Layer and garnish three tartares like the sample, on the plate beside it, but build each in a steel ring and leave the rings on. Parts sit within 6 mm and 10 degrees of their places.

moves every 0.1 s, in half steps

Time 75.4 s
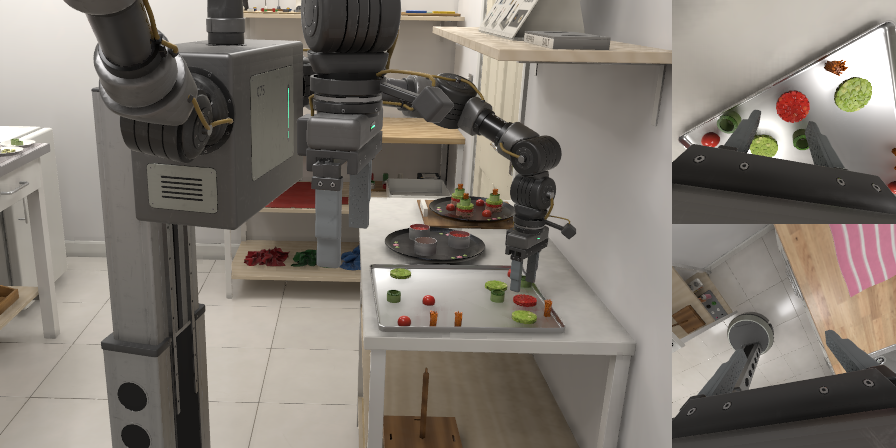C518 R505559412500600500475500403110e443481420 L608653613500600501435500424063e567556645

L505502478
hold
hold
hold
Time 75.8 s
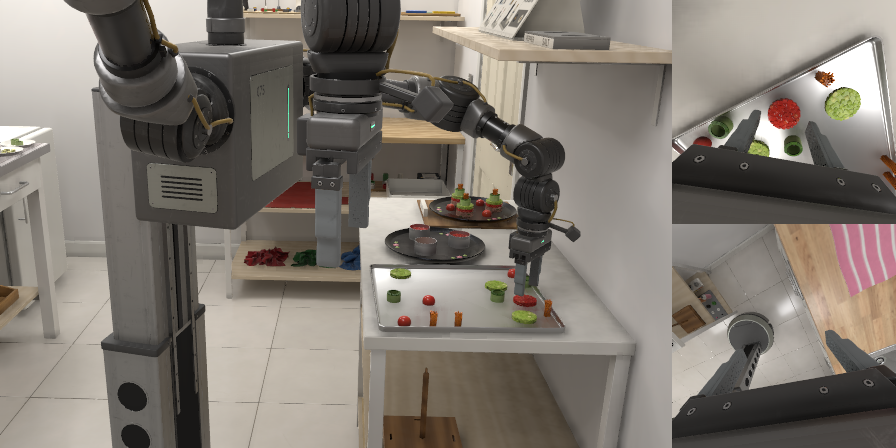C518 R505559412500600500475500403110e443481420 L609653608500600500437500422063e567557643

hold
L500516500
L500534500500500500497
L500540500
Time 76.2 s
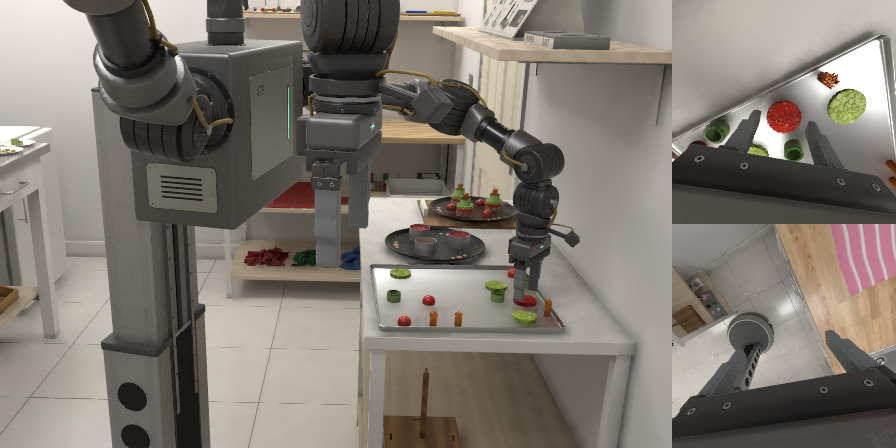C518 R504559412500600500475500403110e443481420 L609657608500600500437500422061e567558642

L500532500
L500518500500500498497
hold
L500498500500500500497
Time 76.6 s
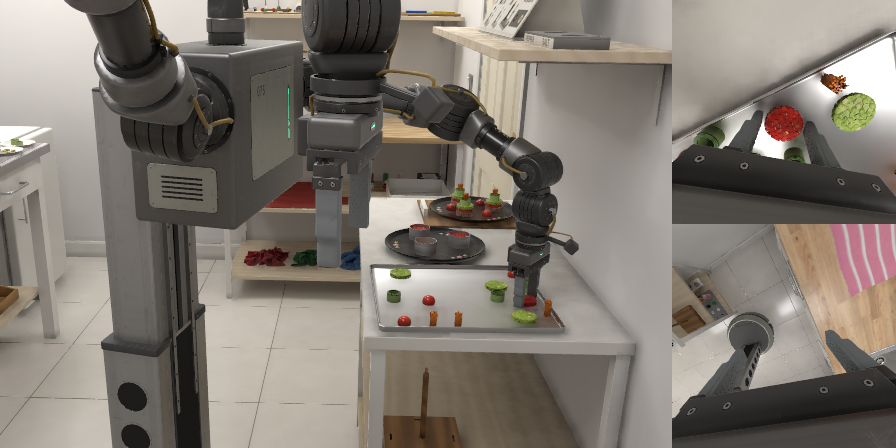C518 R505559412500600500475500403110e443481420 L609661608500600500437500422054e567561641

hold
L500500500500500500497
hold
L500500500500500500497
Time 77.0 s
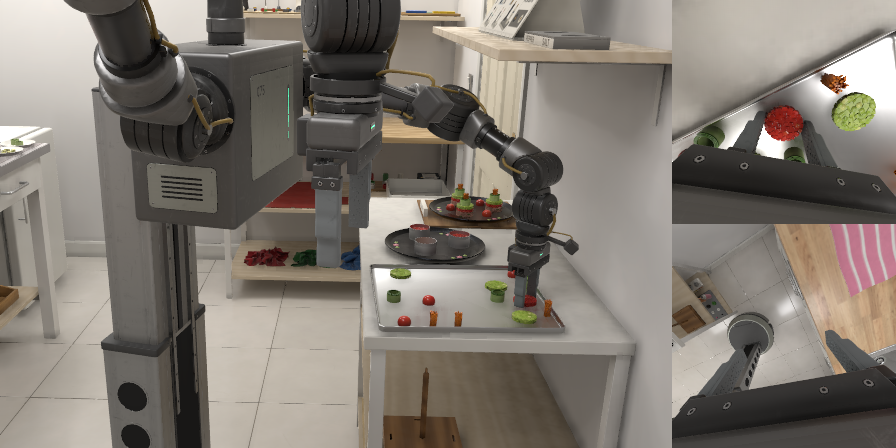C518 R505559412500600500475500403110e443481420 L609661608500600500437500422050e567561641

hold
hold
L500496500500500500497
L500476500
L498456504
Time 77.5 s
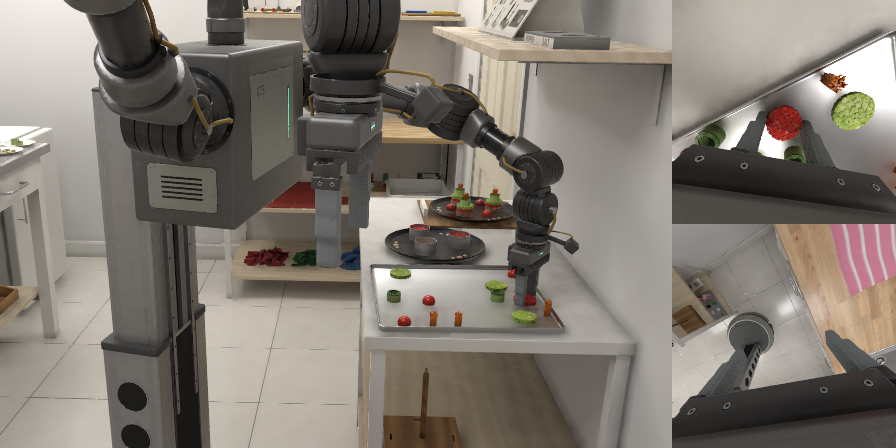C518 R505559412500600500475500403110e443481420 L609659608500600500437500422047e567560642

L489450521500502500497
L475460543500506500500
L457472571500508500500e473472585
L444484594500512500500e461476602
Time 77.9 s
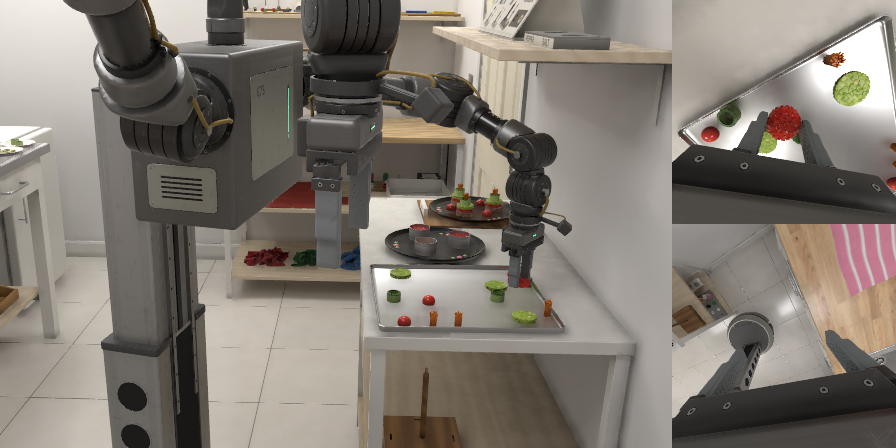C518 R505559412500600500475500403110e443481420 L606651613500600500435500424045e565555652

L437492605500512500497e450480609
L436496607500514500496
L435494605500512502500
L437494603500512502500
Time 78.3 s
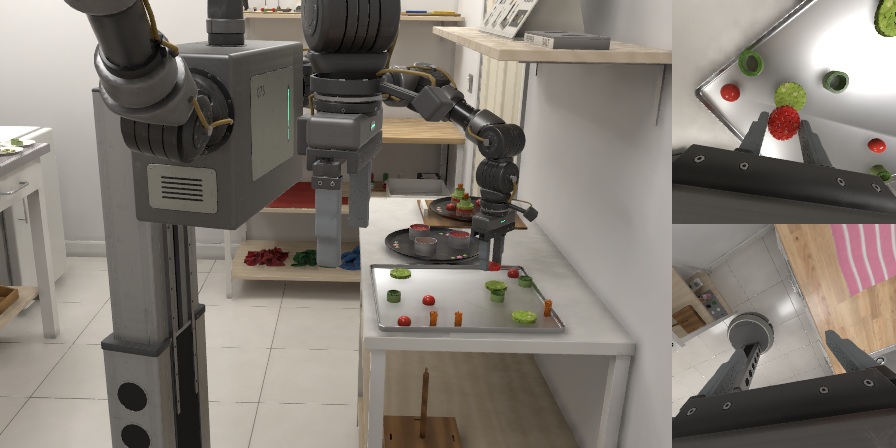C518 R505559412500600500475500403110e443482420 L592650636500600500428500430042e554551673

L437494601500512500500
L437496605500514500500
L437494605500514500500
L437494605500512502500
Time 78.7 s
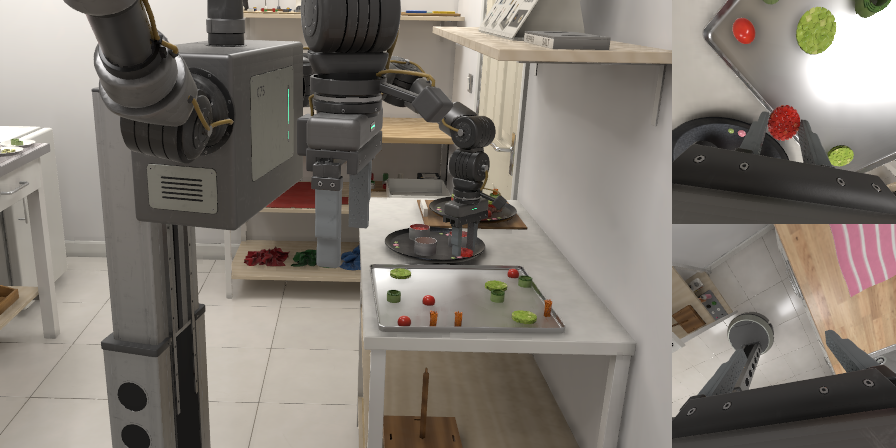C518 R505559412500600500475500403110e443482420 L582649653501600500423500436041e539550690

L437494605500512500500
L439496603500512500500
L444496592502514500500
L452496577502512500500
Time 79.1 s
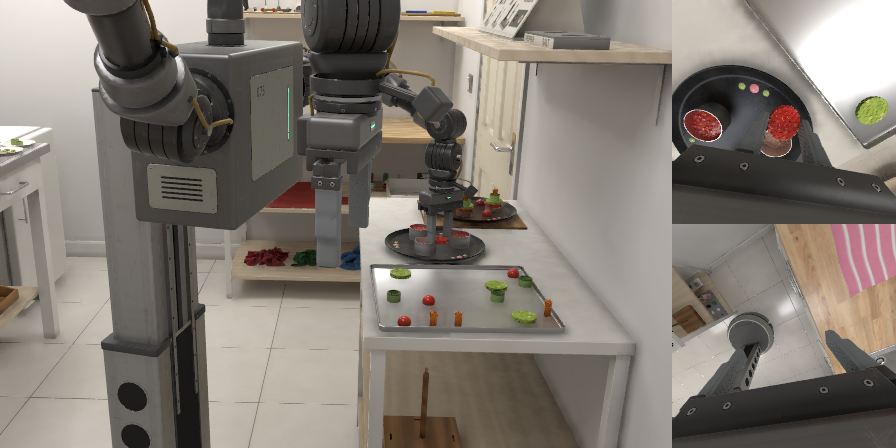C518 R505559412500600500475500403110e443482420 L569648674500600500418500443041e522548701

L465496558500510500500
L477498541500506502500
L489500521500504502500
hold
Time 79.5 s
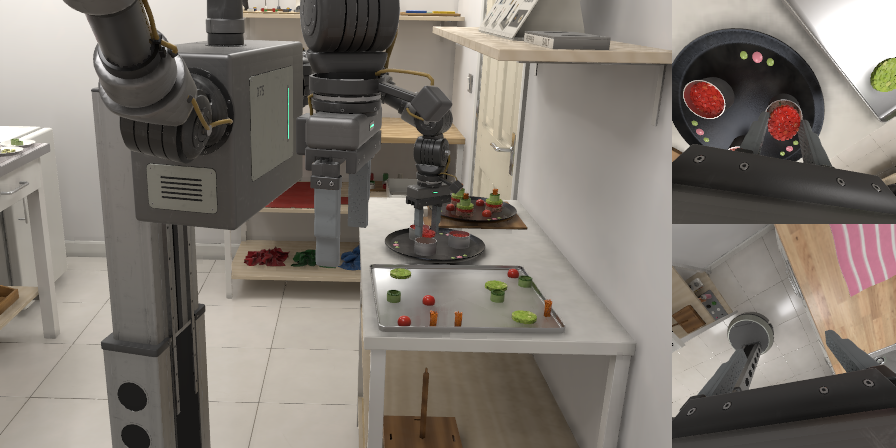C518 R504559412500600500474500403110e443482420 L563647685500600500414500448041e515547705

L500500500
hold
hold
L500508500
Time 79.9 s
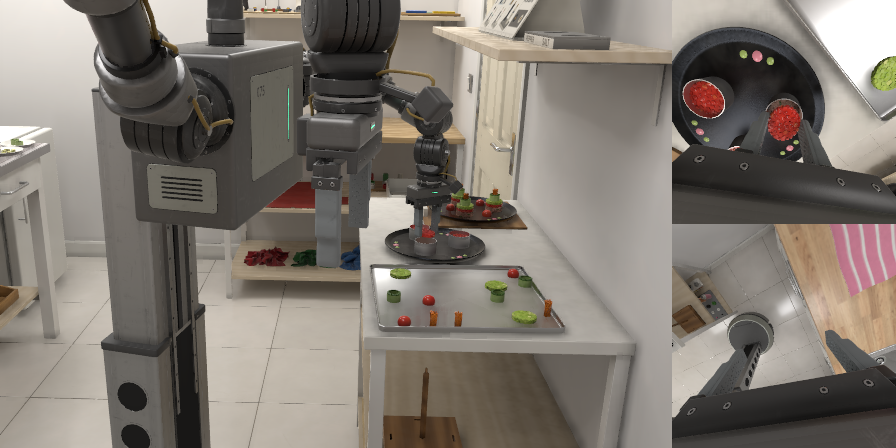C518 R505559412500600500475500403110e443482420 L563647685500600500414500449041e515547705

L500518500
L500522500
L500518500500500498518
L500510500
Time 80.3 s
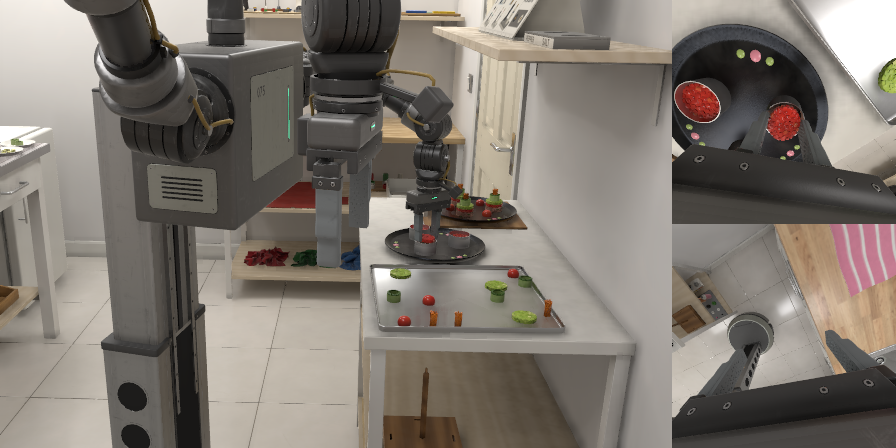C518 R505559412500600500475500403110e443482420 L563651685500600500414500448041e516548704

hold
hold
L500496498
L499482496
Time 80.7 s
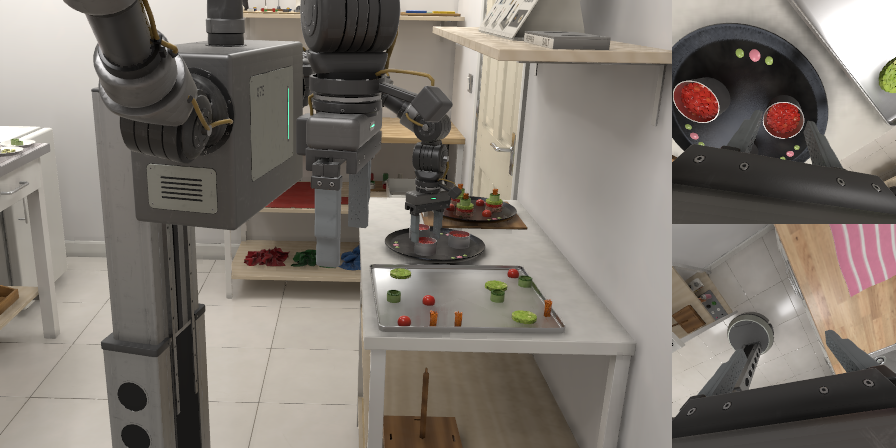C518 R504559412500600500475500403110e443482420 L563651685500600500414500448059e516548705

L495468489
L482472468
L469490440500500500503
L456508414
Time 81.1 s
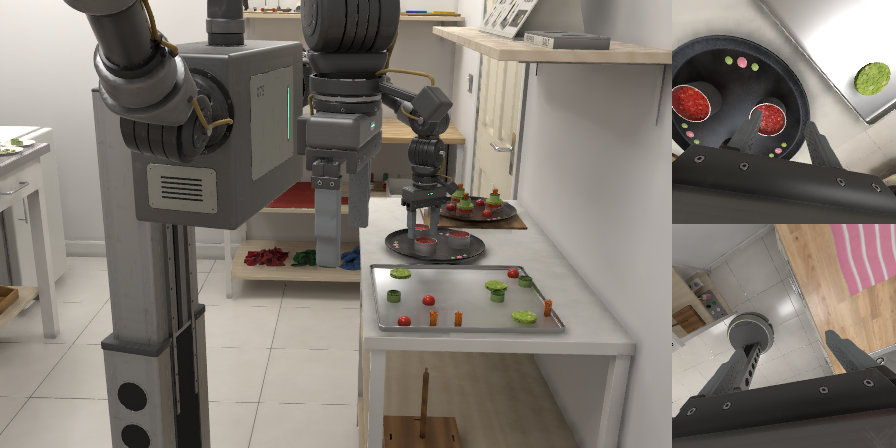C518 R504559412500600500475500403110e443482420 L559647677501600500414501449061e514547705

L450518399e530504488
L446524395e543506479
L448524397
L453524410
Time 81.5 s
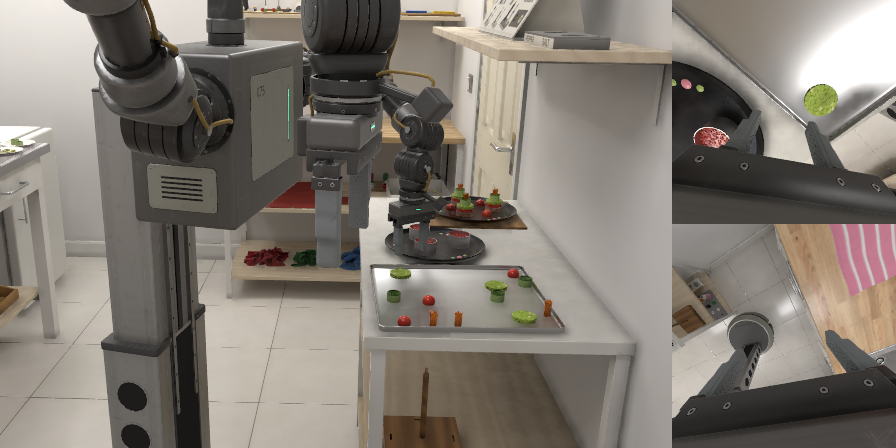C518 R505559412500600500475500403110e443482420 L549651657501600500414501449062e521549702

L459520422
L469516442
L479510459
L491504479
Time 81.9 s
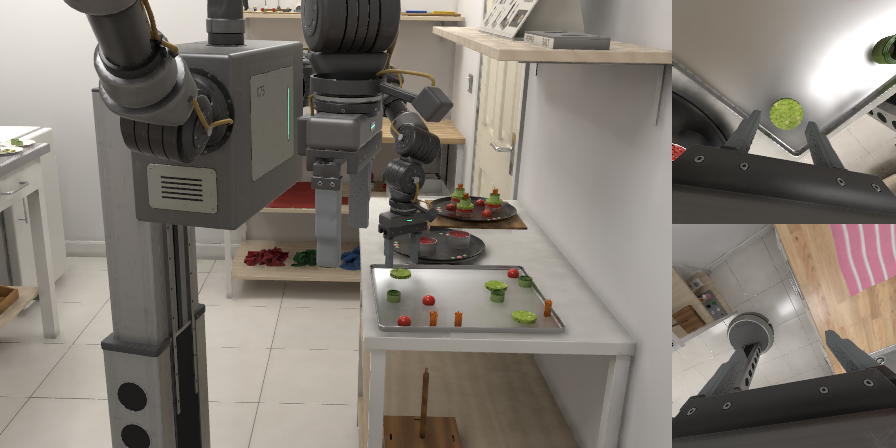C518 R505559412500600500475500403110e443481420 L543654646501600500414501448062e529552697

hold
hold
L500500502
hold
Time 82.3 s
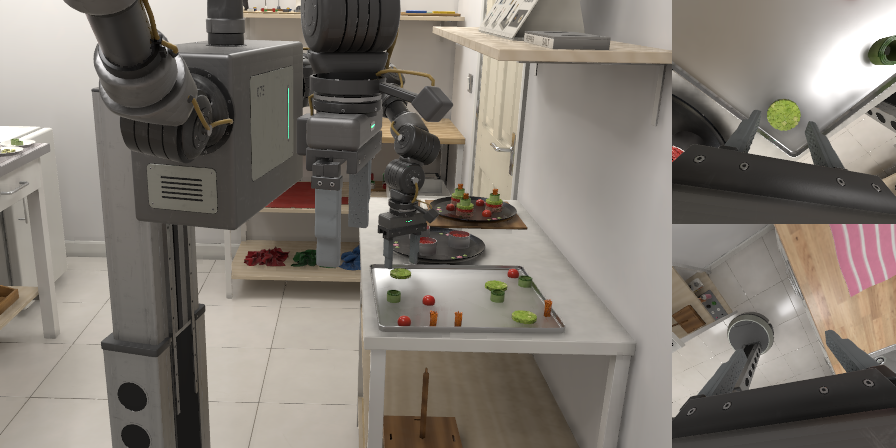C518 R505559412500600500475500403110e443482420 L543654646501600500414500449062e530552696

L500508500
L500522500
L500532500500500502497
L502530500
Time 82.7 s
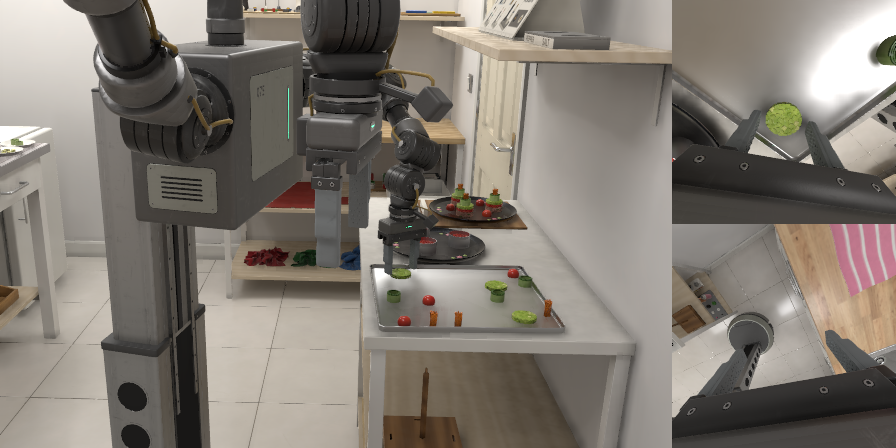C518 R505559412500600500475500403110e443482420 L543658646500600500414500448062e531554695

L500522502500500500500
L500510500500500498497
hold
hold
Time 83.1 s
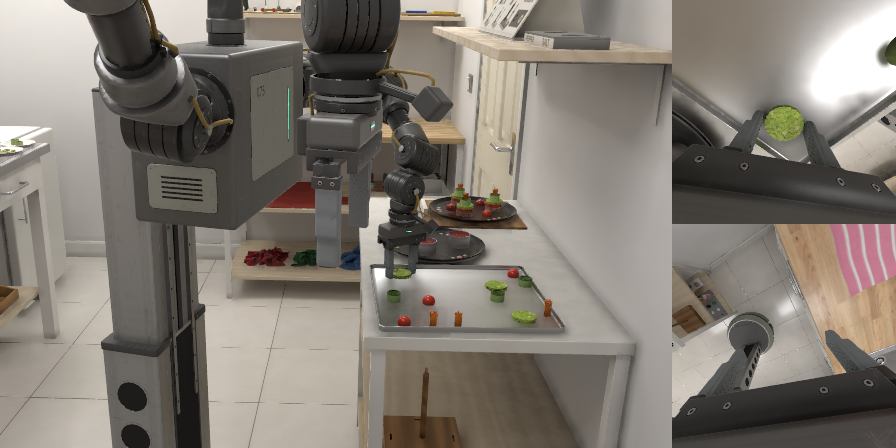C518 R505559412500600500475500403110e443482420 L543661646500600500414500448056e531555695

L500500500500500500497
hold
L500500500500500500497
hold
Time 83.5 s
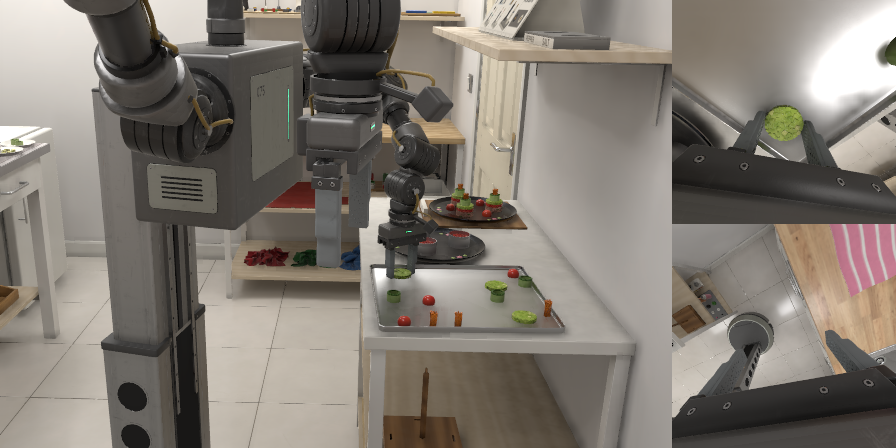C518 R505559412500600500475500403110e443482420 L543661646500600500414500448051e531555695

L500500500500500500497
hold
L500488502
L502466502500500500497
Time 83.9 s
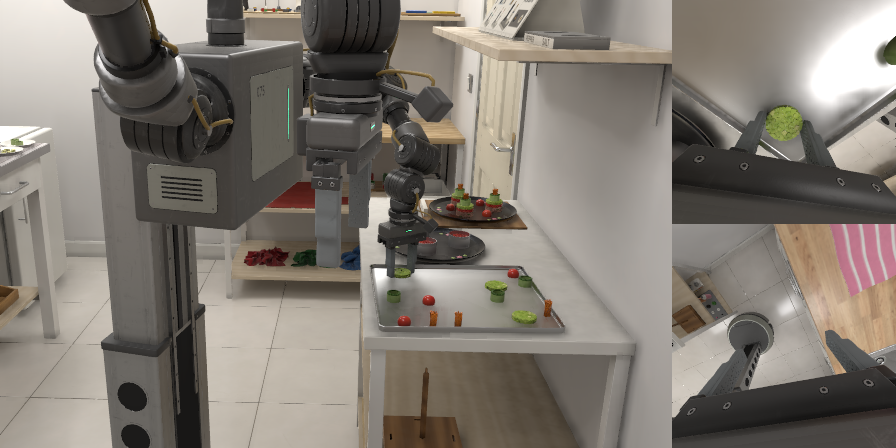C518 R505559412500600500475500403110e443482420 L543659646500600500414500448048e531555695

L507450521
L513448554
L522460585
L529476608500500500497
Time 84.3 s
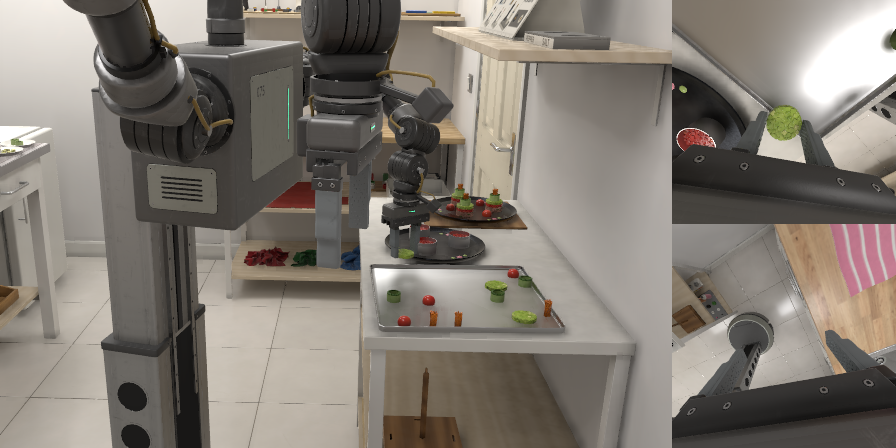C518 R505559412500600500475500403110e443482420 L546651655500600500414500448046e522550701

L534488617500500500496
L533494621500500500508
L534494619
L534494619502500500497
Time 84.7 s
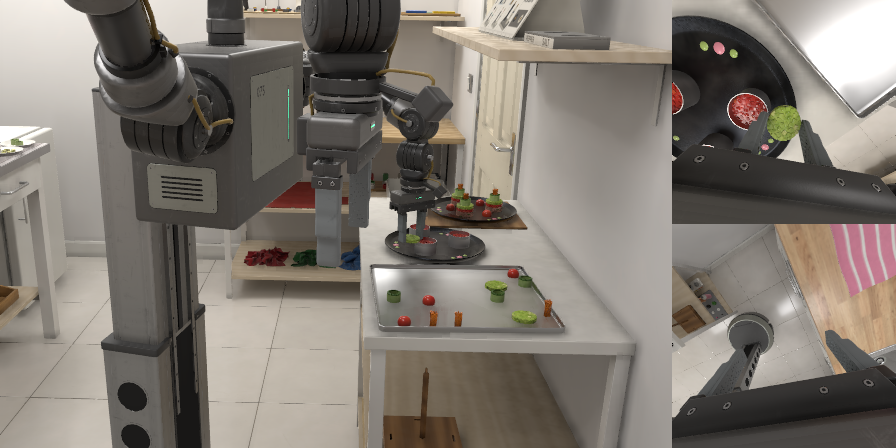C518 R505559412500600500475500403110e443482420 L553649681500600499414500449044e510547707

L534494617
L534494619502500500496
L533494611500500498508
L528494600
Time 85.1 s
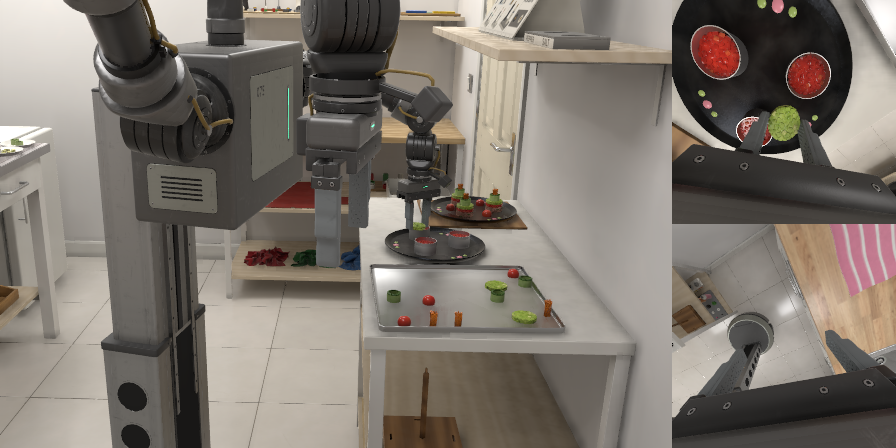C518 R505559412500600500474500403110e443482420 L559648703500600499414500449041e507546708

L522496579502500500508
L515498556502500500500
L510498533
L504498515
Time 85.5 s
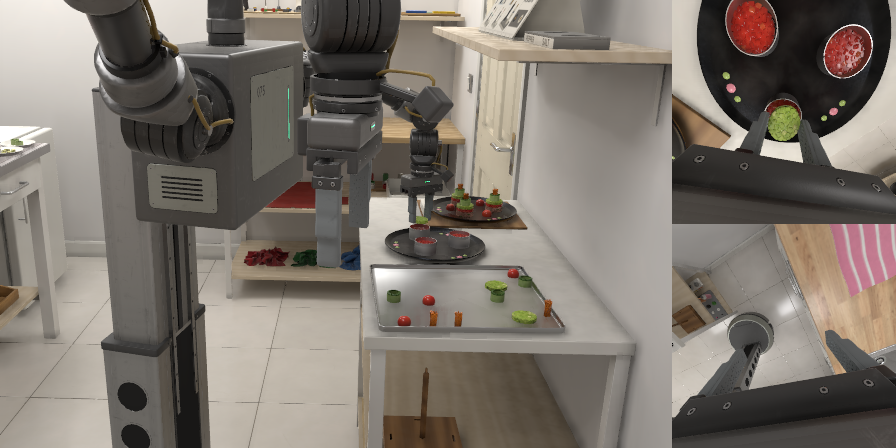C518 R505559412500600500475500403110e443482420 L562647713500600500414500448041e509547707

hold
L500500500
hold
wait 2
L500510500
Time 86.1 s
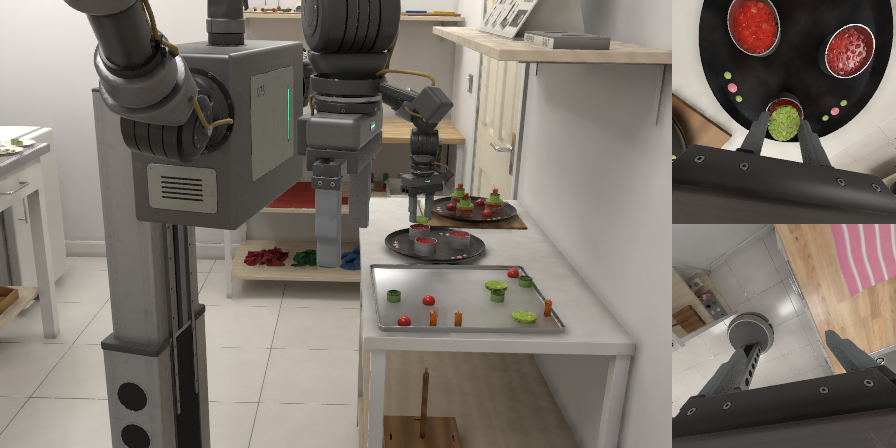C518 R505559412500600500475500403110e443482420 L562647713500600500414500448041e510547707

L500518500
L498522500
L500518500500500500519
L500510500
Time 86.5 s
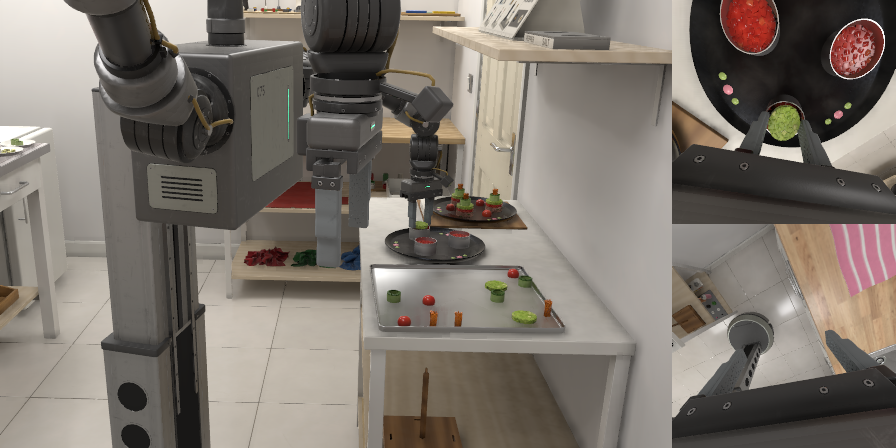C518 R505559412500600500475500403110e443482420 L562651713500600500414500449049e511548706

hold
hold
L498496500
L500480498
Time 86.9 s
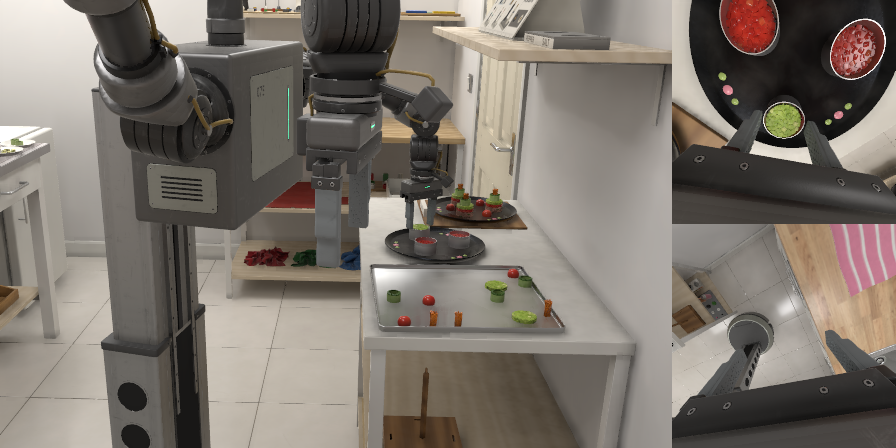C518 R505559412500600500475500403110e443482420 L562651713500600500414500448060e511548706

L503464490
L515466464
L526480435500500500503
L540498406
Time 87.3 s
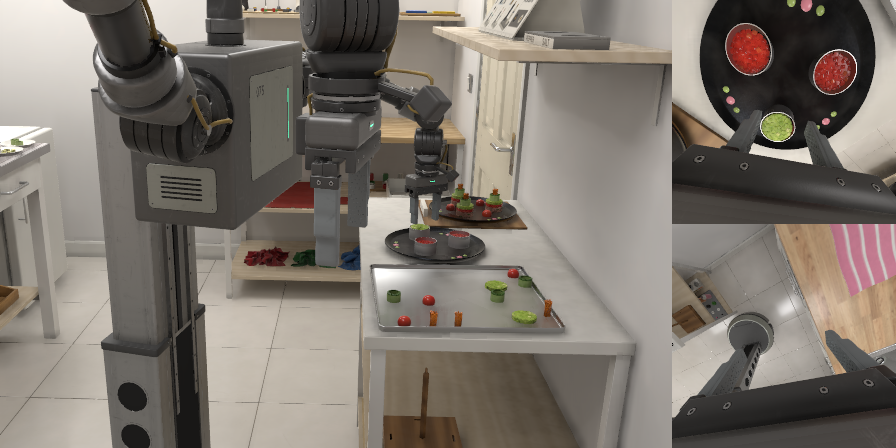C518 R504559412500600500475500403110e443482420 L565646705500600500414500448063e511547706

L545506395
L548512387
L546512387
L544514389
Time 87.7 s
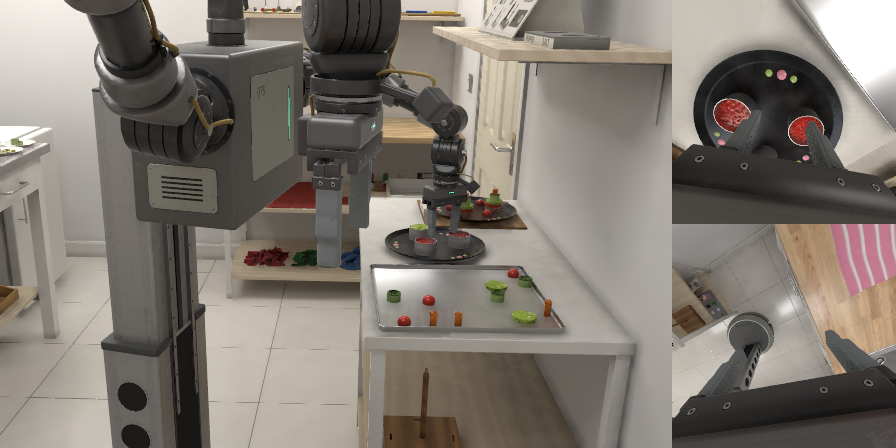C518 R505559412500600500474500403110e443482420 L575648683500600500414500448063e522549701

L544512391e572512454
L546512389e573510449
L548512387
L546514387
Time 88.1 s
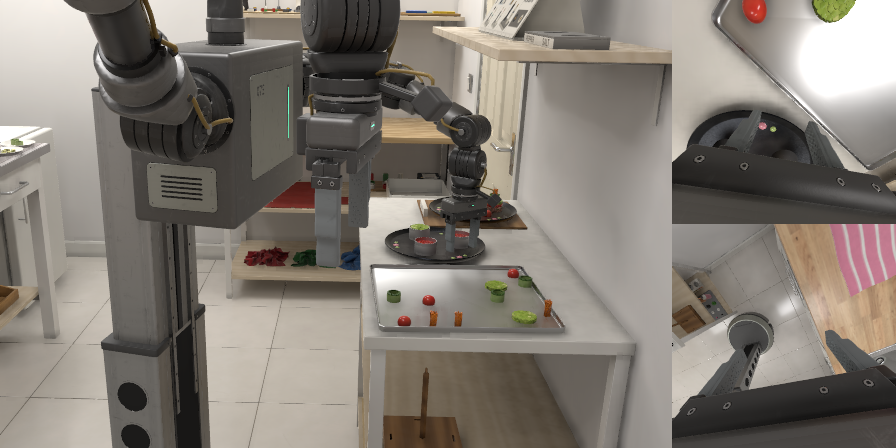C518 R505559412500600500474500403110e443481420 L584650662500600500414500448063e536552691

L546514389
L544512389
L543512393
L541510400e558512424
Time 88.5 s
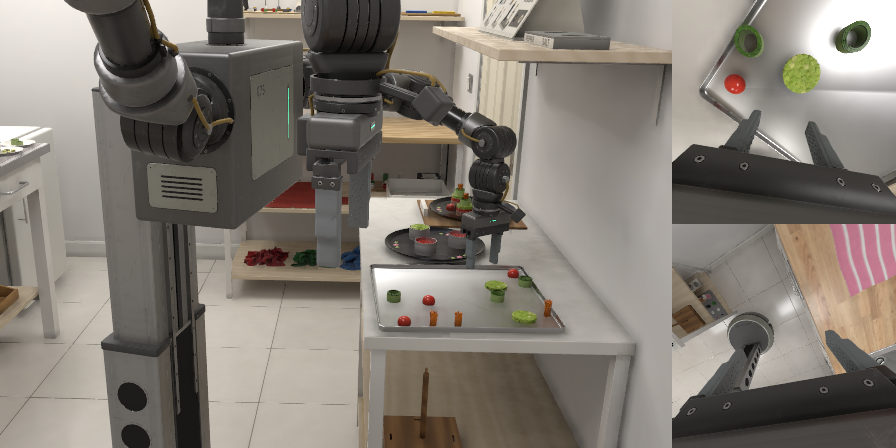C518 R505559412500600500475500403110e443481420 L591652643500600500414500448063e550556677

L535510414e547508433
L526506437
L517504458
L508502481
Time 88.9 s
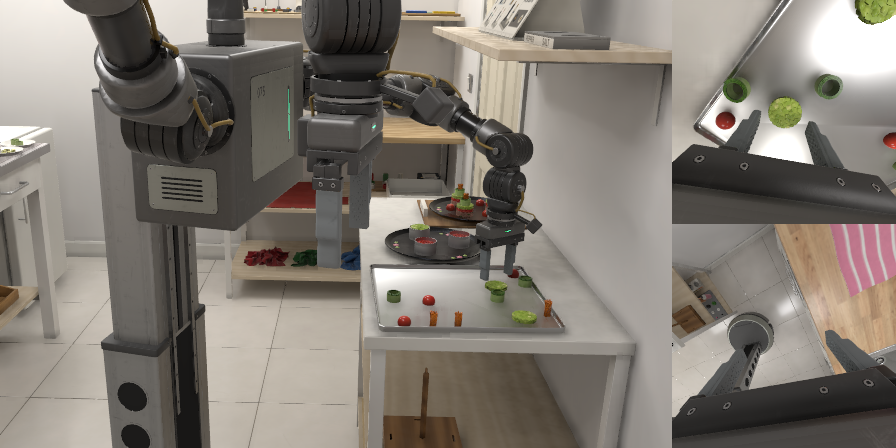C518 R505559412500600500475500403110e443482420 L597654629500600500414500448063e557558666

L503502492
hold
hold
hold
L500514500
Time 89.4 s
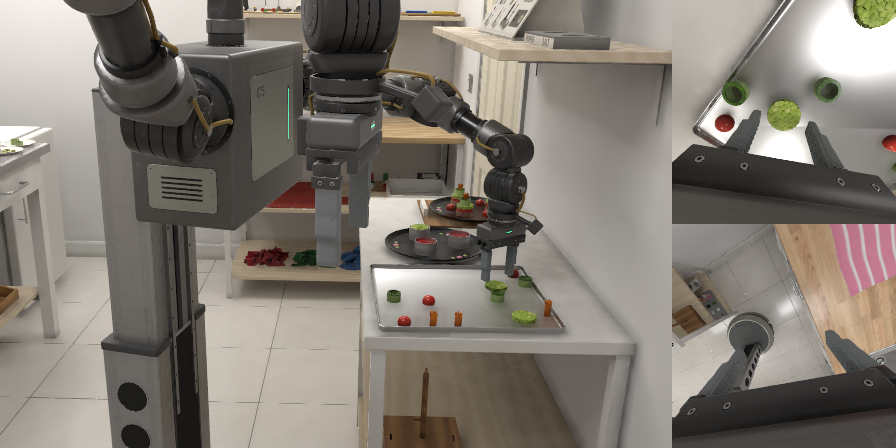C518 R505559412500600500475500403110e443482420 L597654628500600500414500448063e558558665

L500528500500500500497
L500534500
L500528500
L500516500500500500497
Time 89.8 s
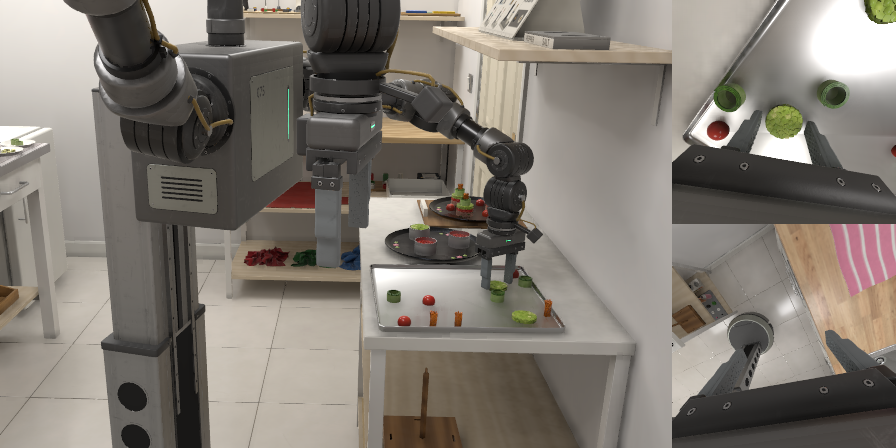C518 R505559412500600500475500403110e443482420 L598660628500600500414500448060e558561664

hold
hold
L500498502500500500497
hold
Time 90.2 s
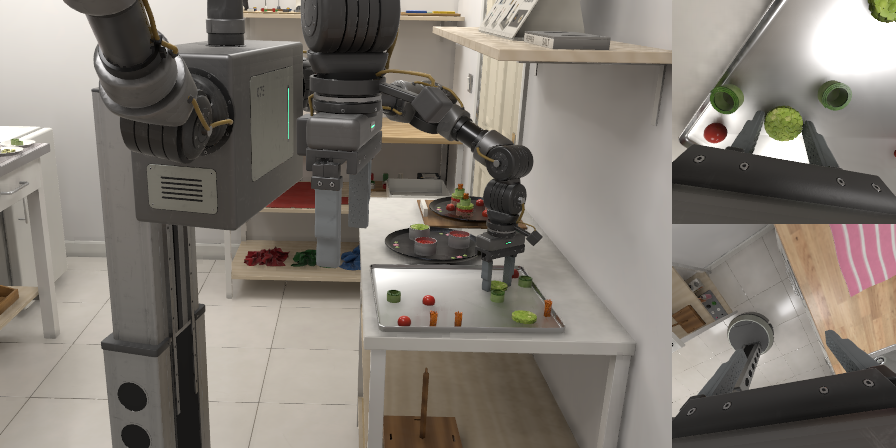C518 R505559412500600500475500403110e443482420 L597661628500600500414500448054e558562664

L500500502500500500497
hold
L500500500500500500497
hold
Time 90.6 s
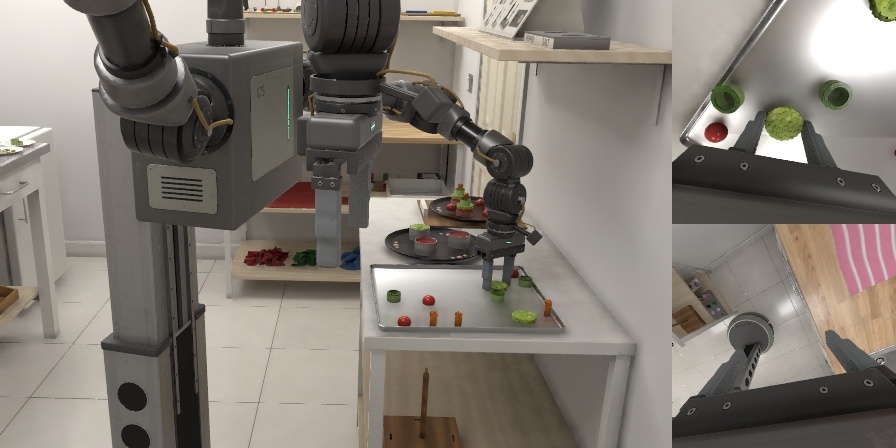C518 R505559412500600500475500403110e443482420 L597660628500600500414500448049e558562664

L500496500
L500478502500500500497
L499456510
L495446540
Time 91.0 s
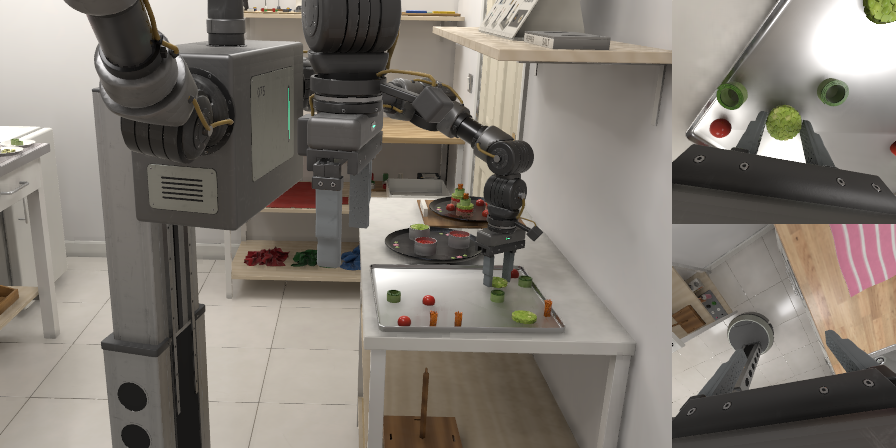C518 R505559412500600500475500403110e443482420 L597657629500600500414500448046e558559665

L489452573500500500497
L483470605
L483482619e449476570
L483492625e450480564
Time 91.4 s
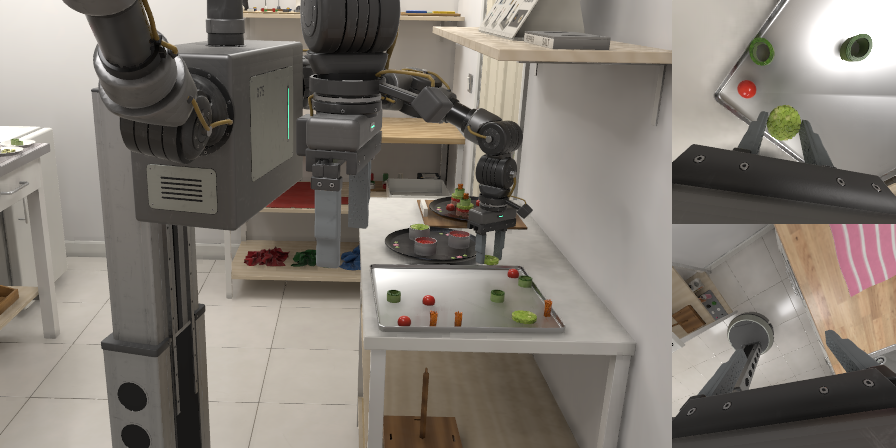C518 R504559412500600500475500403110e443482420 L595650647500600500414500448044e550554678

L483494625500500500497e448484560
L483496623500500500496e447488554
L483492623500500500508e454490547
L483492623e457492539
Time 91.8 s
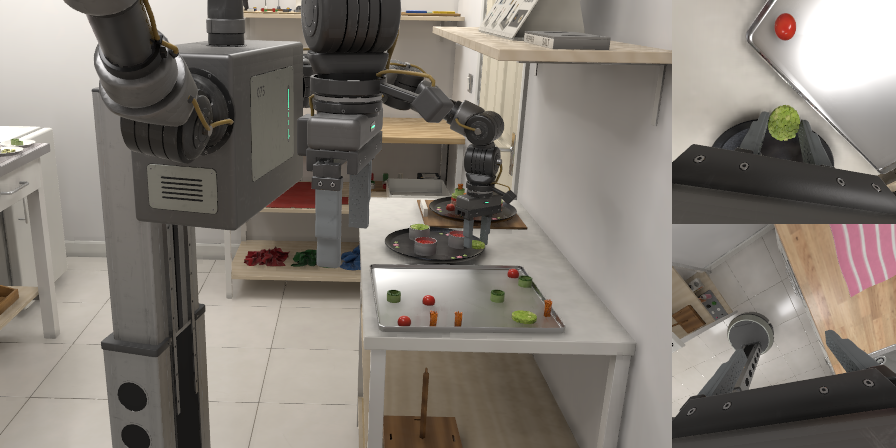C518 R505559412500600500475500403110e443482420 L591648671500600500414500449042e540552688

L483494623502500500508e462492532
L484496613e469494524
L486496597e476494517
L489496571
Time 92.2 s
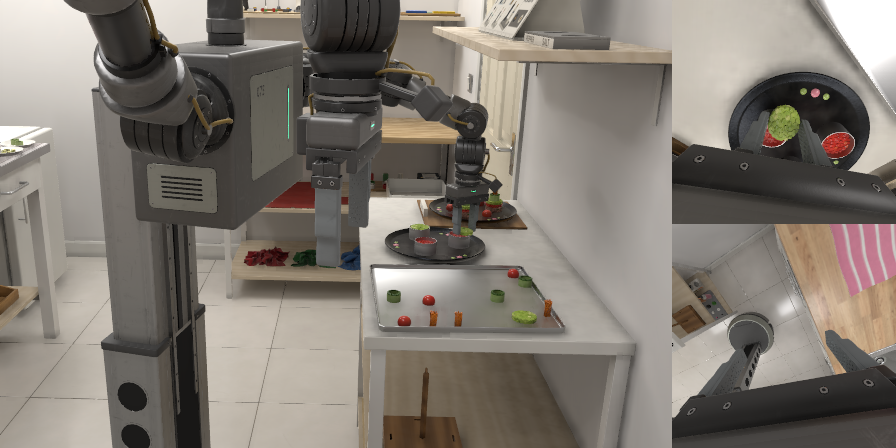C518 R505559412500600500475500403110e443482420 L588648693500600500414500449041e534550693

L494498548
L497498524
hold
hold
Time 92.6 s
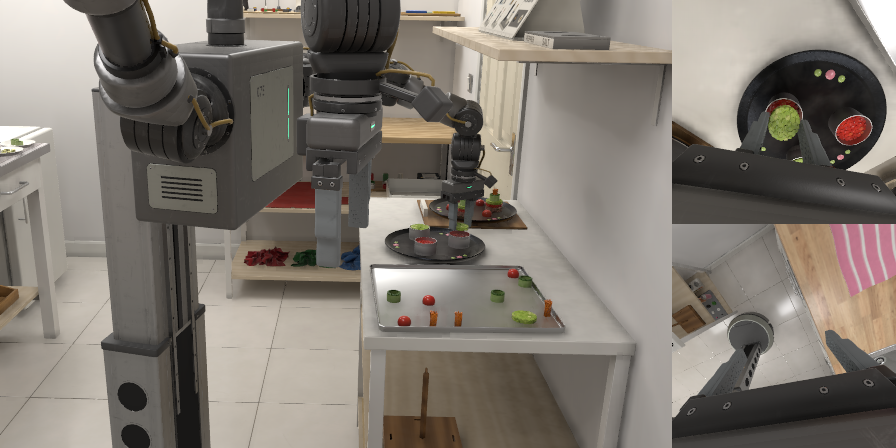C518 R505559412500600500475500403110e443482420 L587647699500600500414500448041e533550694

hold
L500510498
L500520498
L500522500
